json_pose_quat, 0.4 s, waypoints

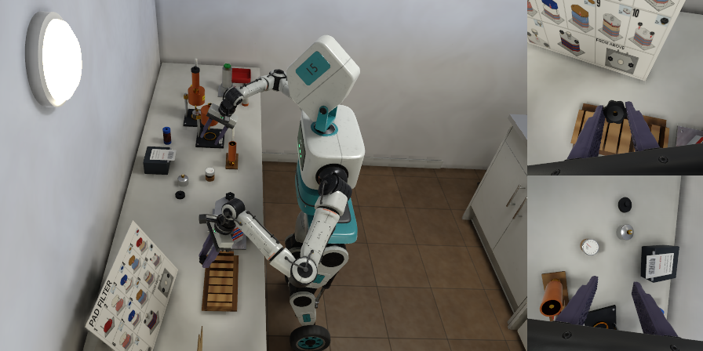R 508 -302 203, 40 -5 -92, 90 -17 40, 60. L 493 353 170, 37 9 -93, 31 -95 3, 37. Base. Camera 416 1392 1553, -7 -73 -68, -100 3 7
{"right": {"position": [0.508, -0.302, 0.203], "rotation": [0.150, 0.754, 0.625, 0.139], "gripper": 0.060}, "left": {"position": [0.493, 0.353, 0.170], "rotation": [0.018, -0.968, -0.158, -0.193], "gripper": 0.037}, "base": [0.000, 0.000, 0.000]}

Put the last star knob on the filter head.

{"left": {"position": [0.447, 0.213, 0.167], "rotation": [-0.033, -0.945, -0.310, -0.096], "gripper": 0.027}}
